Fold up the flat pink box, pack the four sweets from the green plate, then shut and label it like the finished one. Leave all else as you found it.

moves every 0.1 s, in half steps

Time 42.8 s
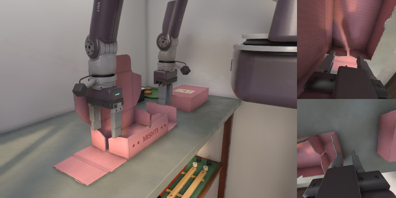C516 R516563457496600503556500583032e540441440 L469563392498600501581502441070e495445371

R534502567519500526514
R531514567527500532500
R525522562532502533500
R513528546532502533500
R502532526529502531500
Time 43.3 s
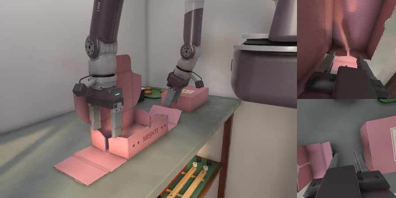C516 R522568471468591526558497582046e547445449 L469563392498600501581502441070e495445370

R498520510519502520500
R499506501
hold
hold
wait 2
R496500498
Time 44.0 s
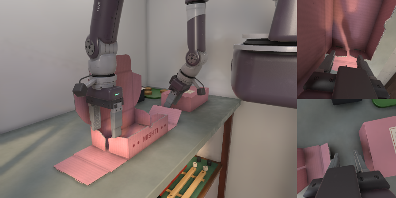C516 R522570472463587531559496581046e547450451 L469563392498600501581502441070e495445371

hold
R496500498
hold
hold
R490496490509498497500
R481492480514494495500
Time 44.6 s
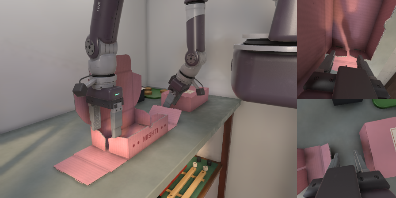C516 R521570471463587533558494581046e545450449 L469563392498600501581502441070e495445370

R478492474506496500500
R478492471490498510500
R470496462467498523500
R462500451448498535500
R462492451435500545500
